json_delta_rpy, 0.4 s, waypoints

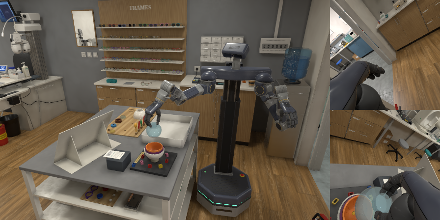R 652 -522 1116, 0 0 -100, 67 -74 0, 32, tips 15 21 124, 24 69 125, 7 68 125, -10 43 56, -22 42 51. L 417 288 1063, 22 3 -98, -96 -17 -22, 96, tips 15 12 123, 21 -106 124, 4 -106 125, -13 -107 122, -28 -104 102. Base. Camera 1805 -232 1688, -91 -17 -38, -18 98 -2

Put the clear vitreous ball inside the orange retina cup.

{"right": {"position": {"x": 0.2, "y": -1.4, "z": -81.7}, "rotation": {"roll": -0.3, "pitch": -0.4, "yaw": 0.1}, "grip": 0.18, "thumb": {"thumb_x": 1.8, "thumb_y": 22.0, "thumb_z": -5.9}, "index": {"index_x": -0.9, "index_y": -10.6, "index_z": -2.9}, "middle": {"middle_x": -0.3, "middle_y": -10.7, "middle_z": -3.7}, "ring": {"ring_x": -0.1, "ring_y": 0.3, "ring_z": -0.2}, "little": {"little_x": 0.4, "little_y": 0.0, "little_z": 0.0}}, "left": {"position": {"x": -0.4, "y": -0.1, "z": -0.1}, "rotation": {"roll": -0.1, "pitch": 0.1, "yaw": 0.0}}, "base": {"forward": 0.0, "left": -0.1, "turn_left": 0.0}}
